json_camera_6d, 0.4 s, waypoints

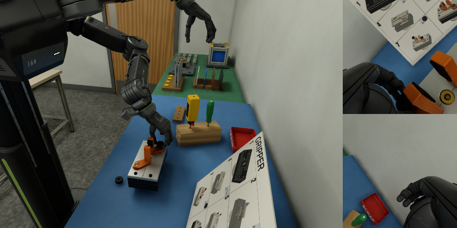R 94 -261 691, -1 86 51, 99 -5 12, 58, tips 12 4 105, 18 74 106, 3 75 106, -11 75 102, -23 77 91. L -40 104 711, -4 86 51, -94 -20 26, 23, tips 12 -22 105, 20 -57 106, 5 -58 105, -8 -33 55, -18 -33 49. Base. Camera 570, 3 -86 -51
{"right": {"position": [0.094, -0.261, 0.691], "rotation": [-0.129, -0.503, 0.855, 0.992, -0.054, 0.118], "gripper": 0.058, "thumb": [0.012, 0.004, 0.105], "index": [0.018, 0.074, 0.106], "middle": [0.003, 0.075, 0.106], "ring": [-0.011, 0.075, 0.102], "little": [-0.023, 0.077, 0.091]}, "left": {"position": [-0.040, 0.104, 0.711], "rotation": [-0.326, 0.474, -0.818, -0.945, -0.198, 0.262], "gripper": 0.023, "thumb": [0.012, -0.022, 0.105], "index": [0.020, -0.057, 0.106], "middle": [0.005, -0.058, 0.105], "ring": [-0.008, -0.033, 0.055], "little": [-0.018, -0.033, 0.049]}, "base": [0.000, 0.000, 0.000]}

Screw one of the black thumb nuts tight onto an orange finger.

{"right": {"position": [0.094, -0.260, 0.690], "rotation": [-0.129, -0.503, 0.855, 0.992, -0.054, 0.118], "gripper": 0.059, "thumb": [0.012, 0.004, 0.105], "index": [0.018, 0.075, 0.106], "middle": [0.003, 0.075, 0.106], "ring": [-0.011, 0.075, 0.102], "little": [-0.023, 0.076, 0.091]}, "left": {"position": [-0.040, 0.104, 0.710], "rotation": [-0.691, 0.352, -0.632, -0.722, -0.373, 0.582], "gripper": 0.006, "thumb": [0.014, -0.033, 0.102], "index": [0.019, -0.052, 0.104], "middle": [0.005, -0.054, 0.104], "ring": [-0.008, -0.034, 0.054], "little": [-0.018, -0.033, 0.048]}, "base": [0.000, 0.000, 0.000]}
